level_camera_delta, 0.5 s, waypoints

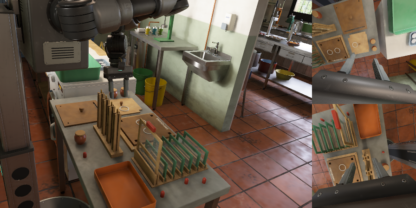R -101 454 959, 11 98 -18, -86 1 -51, 52. L -192 308 1464, 0 100 0, -6 0 100, 52. Base. Camera 762, 6 45 89, 99 -12 0

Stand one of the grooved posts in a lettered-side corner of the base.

R500507496499500499501 L527576455499577499500 B500500500
